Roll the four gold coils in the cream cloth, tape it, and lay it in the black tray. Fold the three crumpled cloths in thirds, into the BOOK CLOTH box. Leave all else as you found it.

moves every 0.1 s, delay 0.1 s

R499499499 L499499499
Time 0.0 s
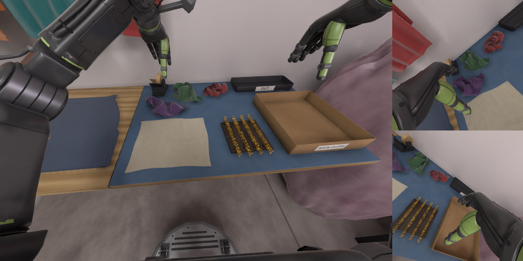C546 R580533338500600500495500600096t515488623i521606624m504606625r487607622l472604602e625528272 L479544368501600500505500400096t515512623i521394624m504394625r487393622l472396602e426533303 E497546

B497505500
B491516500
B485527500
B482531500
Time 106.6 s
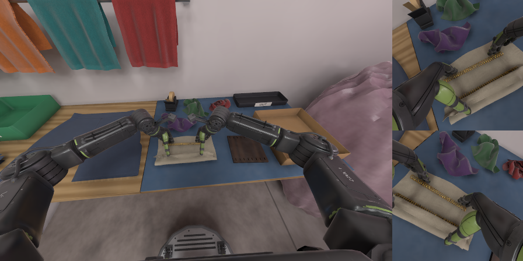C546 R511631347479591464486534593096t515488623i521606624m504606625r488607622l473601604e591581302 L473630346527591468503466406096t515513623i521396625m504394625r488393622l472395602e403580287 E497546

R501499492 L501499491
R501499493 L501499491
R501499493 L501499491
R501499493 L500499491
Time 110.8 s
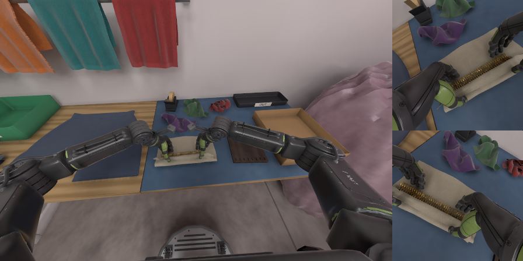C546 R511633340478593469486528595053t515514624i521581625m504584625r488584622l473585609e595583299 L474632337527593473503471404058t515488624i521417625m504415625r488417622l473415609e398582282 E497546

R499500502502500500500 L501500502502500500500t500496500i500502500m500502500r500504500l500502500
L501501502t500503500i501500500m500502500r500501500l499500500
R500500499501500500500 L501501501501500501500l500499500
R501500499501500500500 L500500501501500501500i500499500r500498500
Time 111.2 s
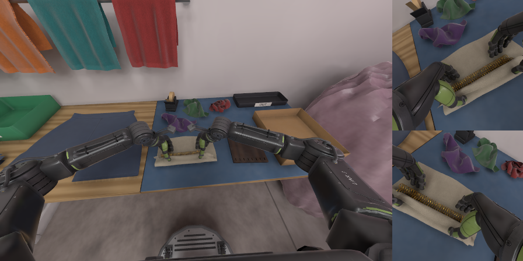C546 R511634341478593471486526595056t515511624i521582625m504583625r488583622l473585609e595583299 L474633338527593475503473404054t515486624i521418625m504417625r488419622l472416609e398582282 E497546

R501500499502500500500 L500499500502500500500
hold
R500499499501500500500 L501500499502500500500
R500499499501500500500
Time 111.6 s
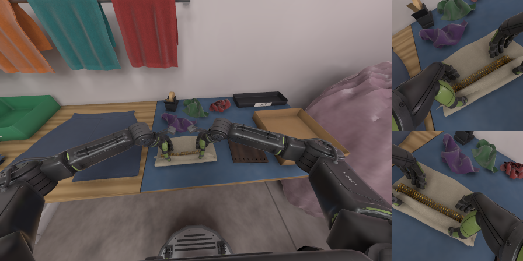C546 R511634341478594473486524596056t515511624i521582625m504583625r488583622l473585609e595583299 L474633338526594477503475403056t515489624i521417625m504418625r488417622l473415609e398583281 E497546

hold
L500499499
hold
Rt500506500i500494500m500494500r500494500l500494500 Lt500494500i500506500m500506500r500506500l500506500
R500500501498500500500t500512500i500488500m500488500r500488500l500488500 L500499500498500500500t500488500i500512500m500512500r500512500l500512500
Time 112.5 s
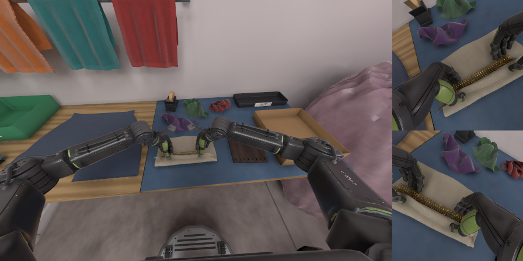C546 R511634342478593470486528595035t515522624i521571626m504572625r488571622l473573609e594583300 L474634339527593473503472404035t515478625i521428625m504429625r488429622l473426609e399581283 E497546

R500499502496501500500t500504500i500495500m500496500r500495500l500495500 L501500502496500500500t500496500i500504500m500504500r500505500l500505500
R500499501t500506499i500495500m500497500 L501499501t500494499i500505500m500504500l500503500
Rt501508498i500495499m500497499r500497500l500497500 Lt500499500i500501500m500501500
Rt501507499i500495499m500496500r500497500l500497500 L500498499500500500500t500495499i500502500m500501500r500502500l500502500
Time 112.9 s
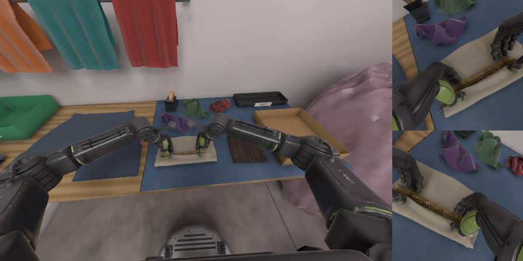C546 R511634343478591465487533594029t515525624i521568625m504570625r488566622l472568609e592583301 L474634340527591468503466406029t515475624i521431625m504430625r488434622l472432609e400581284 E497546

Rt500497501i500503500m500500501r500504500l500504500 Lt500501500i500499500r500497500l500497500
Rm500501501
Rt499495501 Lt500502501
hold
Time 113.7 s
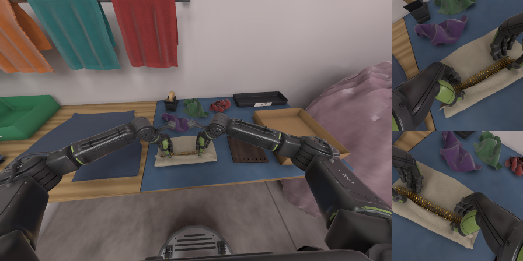C546 R511634343478591465487532594029t515525624i521569625m504569626r488569622l472571609e592583301 L474634340527591468503466406028t515475625i521432625m504431625r488431622l472429609e400581284 E497546

R501498497501499500500t500492500r499512499
R501498497r500511500
R501499497501500499500r500507500
R500499497501500500500
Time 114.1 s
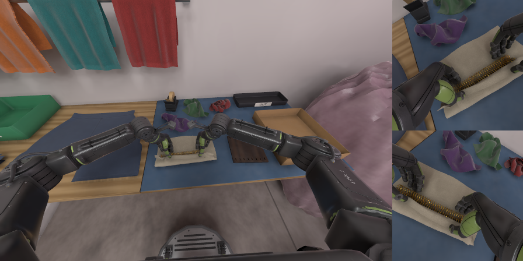C546 R511634343479592466486532594044t515517624i521576625m504577626r487579621l472579609e593583301 L474634340527591468503466406028t515475625i521432625m504431625r488431622l472429609e400581284 E497546

R500498496501500500500r500504501
R501498496501500500500r500502501
R501498496502500500500r500500501
R500499497503500500500r500498500 L500499499501500500500
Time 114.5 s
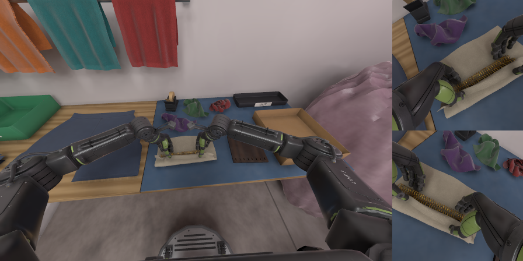C546 R511634341479592468486530594045t515517624i521577625m504577626r487583621l472579609e594583300 L474634340527591468503466406028t515475625i521432625m504431625r488431622l472429609e400581284 E497546

R500500498503500500500r500496500e502498500 L500499498503500500500
R501500499503500501500r500496500 L500500498503500500500
R500499499503500501500r500497500 L500500498503500500500
R500500498503500501500 L500499499503500501500
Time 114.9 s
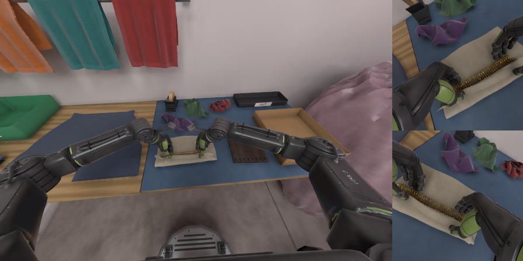C546 R511634341479594472486525596045t515517624i521577625m504577626r487579622l472579609e595582300 L473634340527592471503469405028t515475625i521432625m504431625r488431622l472429609e400581283 E497546

R500500498504500500500 L501499498503500501500
R501500498504500500500 L501499498503500500500
R500500498503500500500 L500500498503500500500
R500500499502500500500
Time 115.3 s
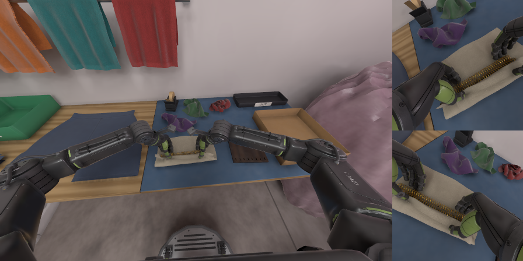C546 R511634341478595477486520597045t515517624i521577625m504577626r487578622l472579609e596583299 L473634340527593475503473404028t515475625i521432625m504431625r488431622l472429609e399582283 E497546

hold
hold
hold
hold
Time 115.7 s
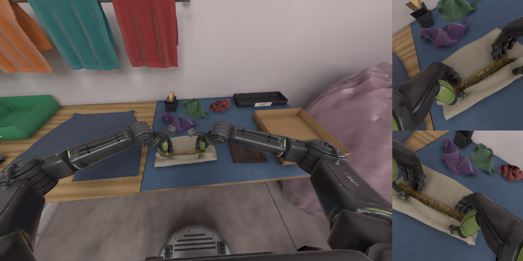C546 R511634341478595478486519597045t515517624i521577625m504577626r487578622l472579609e596583299 L473634340526593476503474403028t515475625i521432625m504431625r488431622l472429609e399582282 E497546

hold
Lt499500499
hold
R501500499502500501500
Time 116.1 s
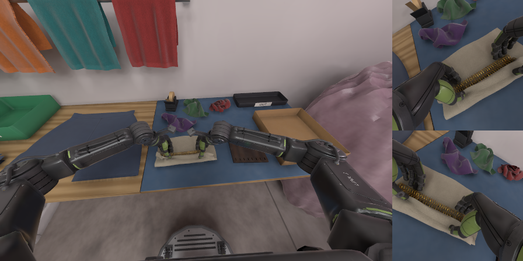C546 R511634341478595478486519597045t515517624i521577625m504577626r487578622l472579609e596583299 L473634340526593476503474403028t515474624i521432625m504431625r488431622l472429609e399582282 E497546

R501501498504500501500 Lt499501500
R501501498504500501500
hold
hold
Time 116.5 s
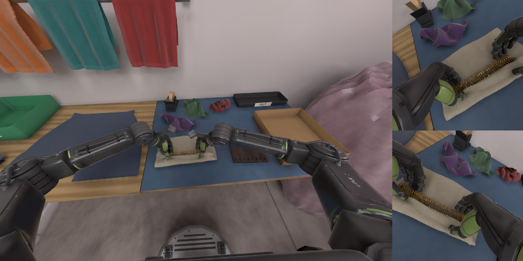C546 R511634341477596482486515598045t516516624i521577625m504577626r487578622l472579609e597584298 L473634340526593476503474403029t514475624i521432625m504431625r488431622l472429609e399582282 E497546

Lt500500501
hold
Lt501499500
Rt498501500
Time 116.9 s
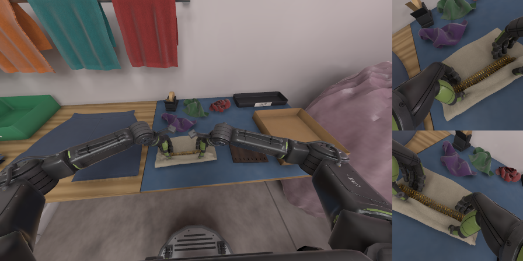C546 R511634341477596482486515598045t516516624i521577625m504577626r487578622l472579609e597584298 L473634340526593476503474403029t515475625i521432625m504431625r488431622l472429609e399582282 E497546

hold
hold
R500502501499500499500t499512500i500489500m500488499r500488500l500488500 L501499501499500500500t500496500i500504500m500505500r500505500l500505500
R500503503496500499500 L501499502498500500500
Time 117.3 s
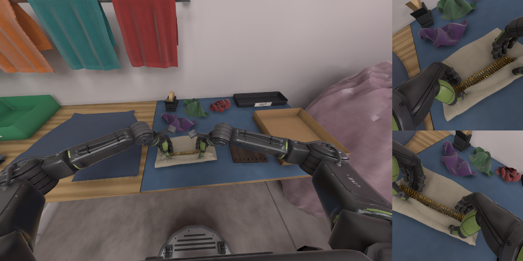C546 R511634341477596482486515598045t516517624i521576625m504577626r487577622l472579609e597584298 L473634340526593476503474403028t515474624i521432625m504432625r488432622l472429609e399582282 E497546

R500503504495500499500t499512500i500489500m500498500r500488500l500489500 L500499502497500499500i500504500m500505500r500505500l500505500
R500502504495500499500t500503499i499500500m500499500r500499500l500497500 L500499502497500499500t500496500i500504500m500499500r500503500l500503500
R499503504495500499500t500509498i500498499m500497499r500498499l500498500 L500499502497500500500i500501500m500501500r500504500l500504500
R499503504495500500500t500514497i500497499m500494499r501497499l500498500 L500500502497500500500t500492498i500503499m500503499r500504500l500504500
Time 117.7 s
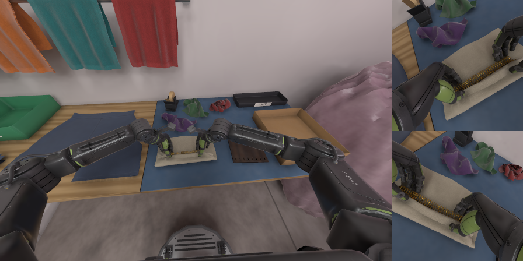C546 R511635343478594475486523596033t515521625i521567625m504570625r487568622l472566609e595583300 L474634341527592472503470405021t515471625i521437625m504435625r488437622l472435609e400582284 E497546

R499503504495500500500t500513498r500498499 L500500502497500500500i500503499m500504499r500504500l500504500
R499503504495500499500r500499500 L501500502498500500500t500492498r500502499
Rt500504499l501499500 Li500502500r500503499
Rl501499500 Lt500494499i500502500m500501500
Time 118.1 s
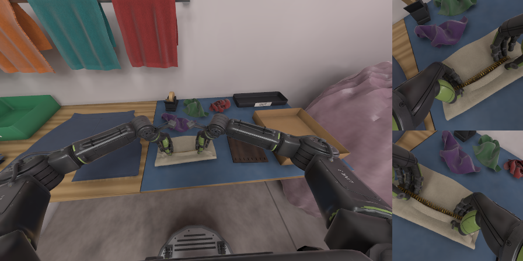C546 R510635345479592468486530594020t515529623i521563624m504566625r487566621l472564609e592582301 L474634342527591468503466406012t516466623i521440624m504438625r488441622l472440609e401581285 E497546

Ri500499500l500498500 Lt500497499i500501500r500501500
Rl500499500 Lt500497499i500501500m500502500l500501500
Rr500499500 Lt500499500l500502500
Lr500501500
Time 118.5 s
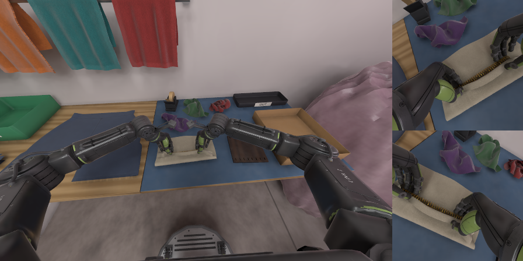C546 R510635345479592468486530594020t515529623i521563624m504566625r487566621l472563609e592582301 L474634342527591468503466406007t516462622i521441624m504440625r488441622l472441609e401581285 E497546

Lt499506502i500497501m500499501r500497500l501495500
Rt500504500m500498500 Lt499507502m500498501r500496500
Lt498508502
Ri500499500
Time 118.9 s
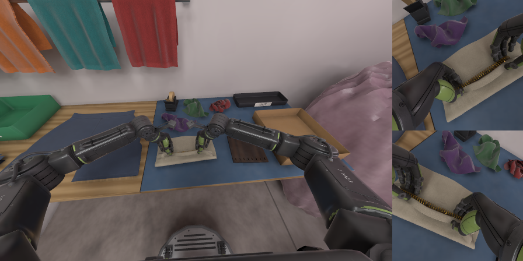C546 R510635345479592468486530594020t515529624i521563624m504565625r487566621l473563609e592582301 L474634342527591468503466406013t516466624i521439625m504439626r488438622l473437609e401581285 E497546

R500499499t500507499i500498500m500498500l500499500 L500499499t498504501
Rt501508498i500497499m500497499
Rt500508498l500498500
Rt500504499i500499500 Lt500499500
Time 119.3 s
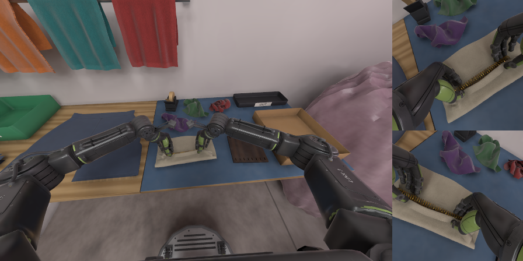C546 R510634345479592468486530594016t516532623i521561624m504564625r487565621l472562609e592582301 L474634342527591468503466406019t514472625i521438625m504438626r488438622l473436609e401581285 E497546

Lt500498500
Rm500498500
Lt500497499
Ri500499500m500497500l500499500 Lt500497499
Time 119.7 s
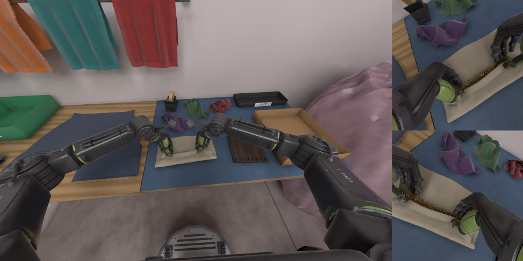C546 R510634345479592468486530594015t516532623i521561624m504564625r487565621l472561609e592582301 L474634342527591468503466406018t515471625i521438625m504438626r488438622l473436609e401581285 E497546

Rt500503499 Lt500496499
Rt500504499
Ri500499500
R501499499t500503500l500501500 L500498500t500497499
R501495499t499499500i500503500m500500499r500501500l500505500 L500494500
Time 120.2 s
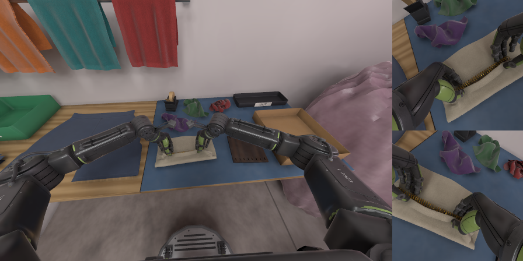C546 R510634345479592468486530594014t516532623i521560625m504564626r487565621l472560609e592582301 L474634342527591468503466406015t515468625i521438625m504438626r488438622l473436609e401581285 E497546

R500490500t499495501i500507501m500504500r500503500l500508500 L501489500
R500485500t499493501i500508501m500505500l500508500 L501484500t500501500
R500483498503499500500l500506500 L501483499502501501500
R500484496506498499500i500502500 L501486496506502502500
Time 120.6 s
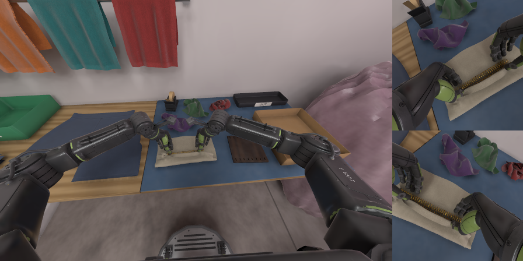C546 R510630345479592468486530595024t515528624i521567625m504567625r487568621l472568609e592581302 L474629342527591469503467406014t515467624i521438625m504438626r488437622l473436609e401580285 E497546

R500487493510496498500 L501488493510503504500
R500490489514495497500 L501490490514504505500
R501493487516495497500 L502492488516504506500
R501495487516495497500 L502495486516505506500
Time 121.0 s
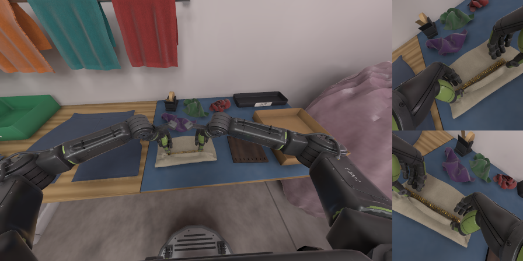C546 R510625342484597483481514597026t515526624i521568625m504568625r487568621l472570609e594579301 L474624340520597484500483401014t515467624i521438625m504438626r488437622l473436609e398578284 E497546

R500497487515495498500 L502497487516504505500
R500499487514496499500 L502499487515504504500
R501499488514497500500 L501500487514503503500
R501500487514497500500e508506493 L502500485514503503500
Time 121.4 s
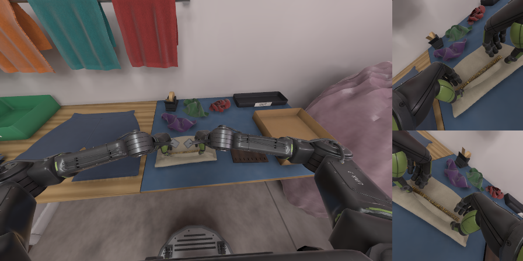C546 R510625338487599504475493596026t515526624i521568625m504568625r487568621l472570609e598581299 L474624335512599506494506400014t515467624i521438625m504438626r488437622l473436609e395580280 E497546

R502500486514497500500 L502500484514503503500e495506490
R502500486513497500500 L502500484514503503500
R502500486513498501500 L501501483514502503500
R502501485514498501500 L501502482514502502500
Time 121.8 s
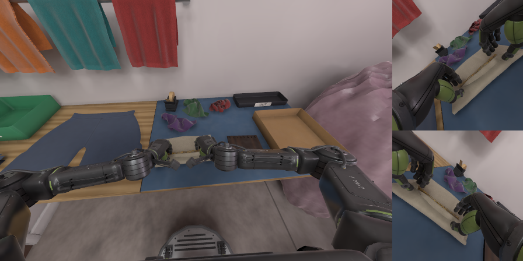C546 R511625334486596524471473592026t515526624i521568625m504568625r487568621l472570609e601584295 L475624330509596526490527404014t515467624i521438625m504438626r488437622l473436609e393583275 E497546

R501501486513498501500 L502502483513502501500
R501500488512498501500 L502502485511502501500
R502500491509499501500 L501502488509502501500
R502501493505500501500 L501501492506501501500
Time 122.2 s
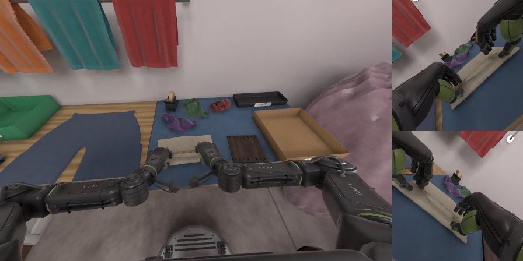C546 R511625329484590541469456584026t515526624i521568625m504568625r487568621l472570609e603590290 L475625324508590543486543411014t515467624i521438625m504438626r488437622l473436609e392589269 E497546

R501500496503500501500 L501500495
R500499498 L500500497501500500500
L500499499
hold
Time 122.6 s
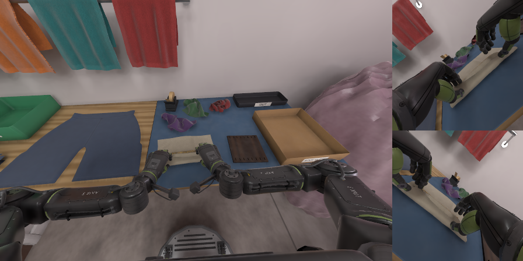C546 R512625328483588544469453582026t515526624i521568625m504568625r487568621l472570609e604592288 L475625322508588546486547413014t515467624i521438625m504438626r488437622l473436609e391591267 E497546

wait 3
Lt514496500i501487502m500495502
Lt538479492i503460498m499472505r499488503l498495500
Lt548461477i504438486m499442499r497459501l494482500
Lt535448462i504439474m500430485r496434487l489460490
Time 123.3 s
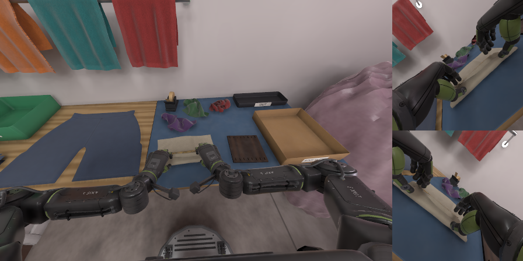C546 R512626328483588544469453583026t515526624i521568625m504568625r487568621l472570609e604592288 L475625322508588546486547413022t532462624i522423627m504429629r487435622l472435610e391591267 E497546

Lt504447456i503461478m501442475r497439479l488455482
Lt492466471l492463478
Lt493484485i501492492r499487490l498481485
Lt495493494m500493493r499494493l501491492
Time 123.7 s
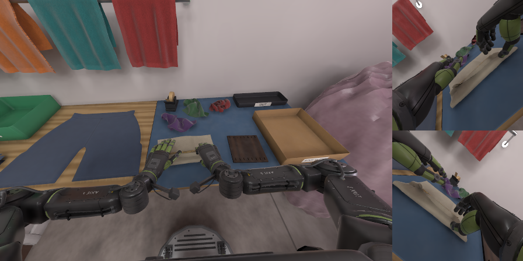C546 R512626328483588544469453583026t515526624i521568625m504568625r487568621l472570609e604592288 L475625322508588546486547413030t562402578i526361602m504353609r483364606l459386594e391591267 E497546

Ri500501500 Lt496497499i500497496r499494494l501496496
Rt515505500i501511501m500505502r500501500 Lt496499501i500498498r500495494
Rt539523492i502536498m500524504r499512502l499504500
Rt550543477i504556486m500556498r498533501l495515499 Lr500498497
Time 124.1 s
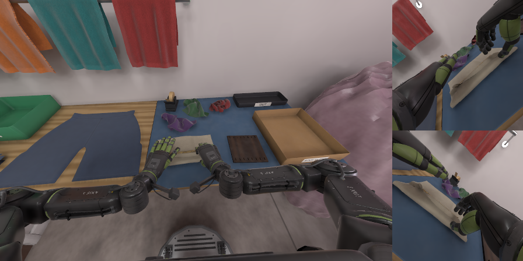C546 R512626328483588544469453583028t518527625i521571626m504569626r487568621l472570609e604592288 L475625322508588546486547413029t556396574i527357597m504347602r482355598l460377585e391591267 E497546

Rt536556462i505559473m501567484r496559488l490536489 Lr500498497
Rt503558455i503535479m501552479r497556480l490543480
Rt492537469i501516487m501526483l493534479
Rt487519486i501507492m500511491r499516488
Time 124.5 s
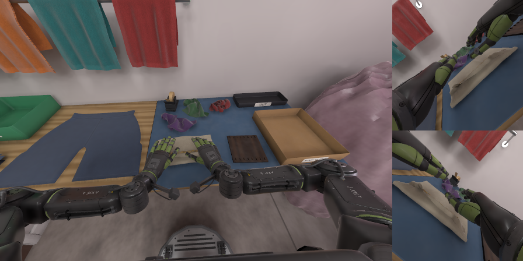C546 R512626328483588544469453583037t570585588i526636605m504638615r484625614l463604600e604592288 L475625322508588546486547413030t556396574i527356597m504347602r483357601l460377585e391591267 E497546

Rt493506496m500509491r499510491l499507493
Rt495502500
hold
Rt499500501i500501500m500501499
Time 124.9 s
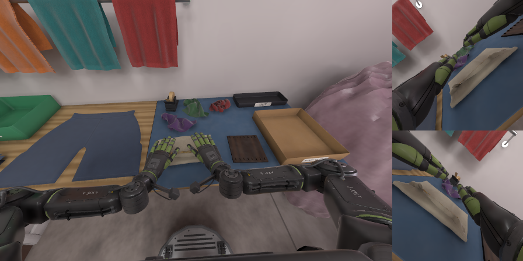C546 R512626328483588544469453583028t556604573i527643597m504653603r482644599l460623586e604592288 L475625322508588546486547413030t556396574i527356597m504347602r483358601l460377585e391591267 E497546

hold
hold
R500501497 L500501497
R501502494 L500502494
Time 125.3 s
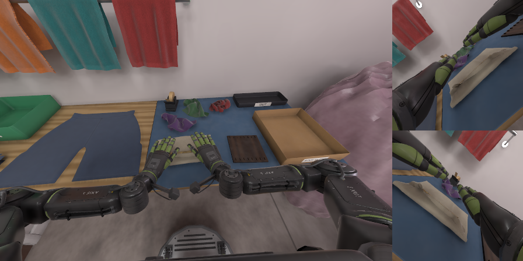C546 R512626328483588544469453583030t556604574i527644597m504654602r482645598l460623585e604592288 L475625322508588546486547413030t556396574i527356597m504347602r483358601l460377585e391591267 E497546

R502505488 L501505489
R502507484499500499500e500504496 L501507485e501504497
R502510483e500505496 L502509483499500501500
R502511483e500507494 L501511483
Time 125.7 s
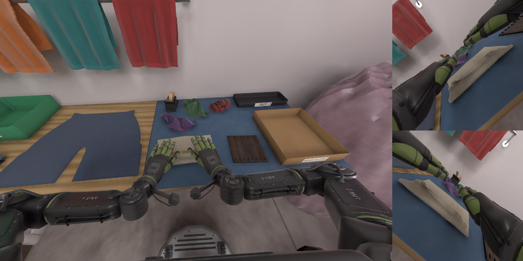C546 R512628323484589543469454583030t555604574i527644597m504654602r482645598l460623585e604594287 L475628318508588546486547413030t556396574i527356597m504347602r483358601l460377585e391592266 E497546

R502513483499500500500 L501513484499500500500
R502514484 L501513485499500500500
R502515485 L501513486
R502515487 L501514488
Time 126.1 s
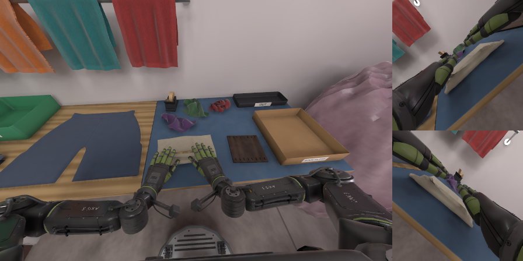C546 R513634317484589543469455583030t555604574i527644597m504654602r482645598l460623585e604597284 L475633312507589545485545412030t556396574i527356597m504347602r483358601l460377585e392595263 E497546

R501515489499500499500 L501514490
R501515491 L501515491
R501516492 L501515492
R501517493e499505496 L501516493
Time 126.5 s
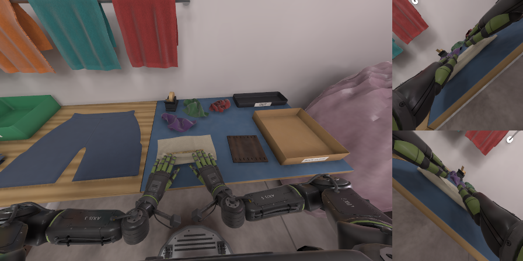C546 R513641312485590542468456584030t555604574i527644597m504654602r482645598l460623585e604601280 L476640307507589545485545412030t556396574i527356597m504347602r483358601l460377585e392598259 E497546

R500517494 L501516495
R500515496 L500515496
R500512497 L500511497
R500507499 L500507499e501500502
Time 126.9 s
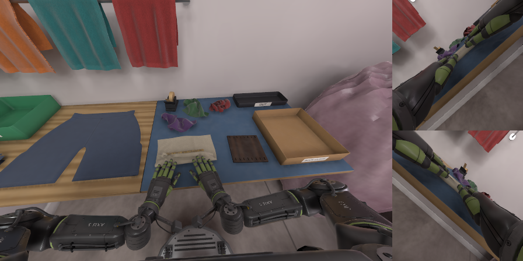C546 R514648310485590542468456584030t555604574i527644597m504654602r482645598l460623585e604603278 L476647305507589545485545412030t556396574i527356597m504347602r483358601l460377585e393601257 E497546

hold
R500500502 L500500502
R500500504 L500500503
R500499505 L499499505
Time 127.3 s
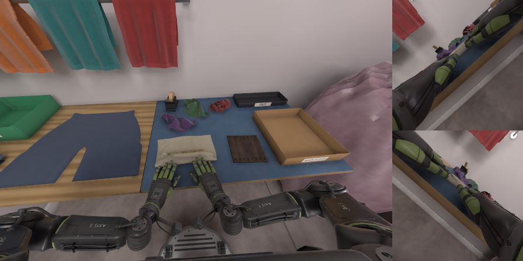C546 R513650310485590542468456584030t555604574i527644597m504654602r482645598l460623585e603604277 L476649305507589545485545412030t556396574i527356597m504347602r483358601l460377585e394601258 E497546

R500499507 L499499507
R500499509 L499499509
R499499509 L500499510
R499499509 L499499510r499497496
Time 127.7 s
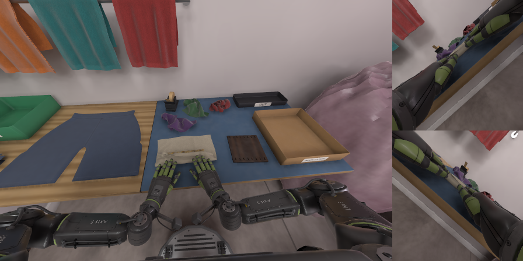C546 R513650313485590542468456584030t555604574i527644597m504654602r482645598l460623585e603603279 L475649308507589545485545412030t556396574i527356597m504347602r483357600l460377585e394600259 E497546

R499499509 L499500509r499497495
R499499509e498496506 L499500509
R499499509e498496506 L500499509
R499499509e499497505 L499499509
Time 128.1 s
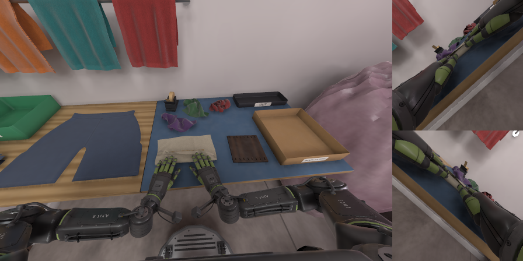C546 R513650317485590542468456584030t555604574i527644597m504654602r482645598l460623585e603602280 L475649313507589545485545412030t556396574i527356597m504347602r482357600l460377585e394600260 E497546

R499499510 L499499509r500497497
R499499510 L499499509r500497496
R499500509 L499499509r500498497
R499500508 L499499509
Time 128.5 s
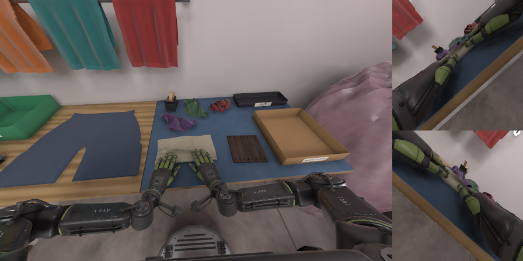C546 R512650321485590542468456584030t555604574i527644597m504654602r482645598l460623585e602601282 L475649317507589545485545412030t556396574i527356597m504347602r482355597l460377585e394599262 E497546

R500499509 L500499509r500501501
R500499509 L500499509
R499499509 L499499509
R499499508 L499499509e501496507
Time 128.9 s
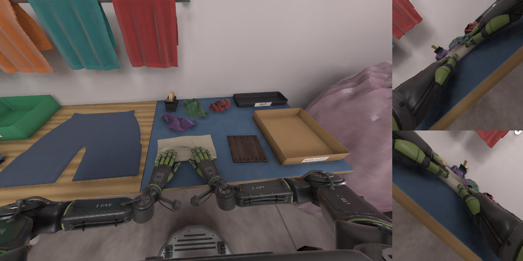C546 R512650325485590542468456584030t555604574i527644597m504654602r482645598l460623585e602600283 L474649321507589545485545412030t556396574i527356597m504347602r482355597l460377585e394598263 E497546

R500499507 L500499507
R500499506 L500499505
R500499504 L500499504
hold
